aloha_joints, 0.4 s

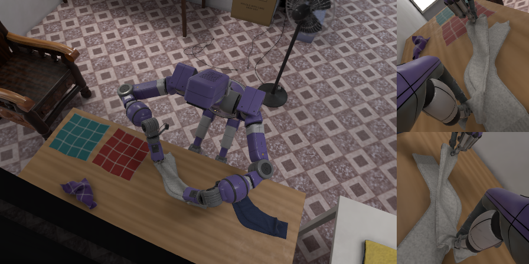R joints 97 63 -61 131 69 -68 27, 458 -139 892, 0 0 -100, 78 63 0, 0, tips 15 40 125, 16 53 126, 6 45 63, -10 44 55. L joints 104 35 -58 80 98 -82 -49, 569 101 892, 0 0 -100, -3 100 0, 0, tips 14 -40 123, 16 -54 124, 6 -45 62, -10 -43 56. Torso joints 327. Base. Camera 922 282 2184, -47 -21 -86, -43 90 1
[1.808, 0.616, -1.016, 1.393, 1.714, -1.433, -0.849, 0.00, 0.014, -0.040, 0.123, 0.016, -0.054, 0.124, 0.006, -0.045, 0.062, -0.010, -0.043, 0.056, 1.694, 1.100, -1.066, 2.281, 1.200, -1.184, 0.467, 0.00, 0.015, 0.040, 0.125, 0.016, 0.053, 0.126, 0.006, 0.045, 0.063, -0.010, 0.044, 0.055, 0.327, 0.000, 0.000, 0.000]

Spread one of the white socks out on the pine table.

[1.694, 0.700, -1.012, 1.520, 1.688, -1.362, -0.850, 0.00, 0.018, -0.065, 0.112, 0.021, -0.031, 0.112, 0.006, -0.045, 0.063, -0.010, -0.043, 0.056, 1.582, 1.110, -1.113, 2.364, 1.033, -1.134, 0.556, 0.00, 0.019, 0.072, 0.110, 0.023, 0.023, 0.110, 0.006, 0.045, 0.063, -0.010, 0.043, 0.056, 0.327, 0.000, 0.000, 0.000]
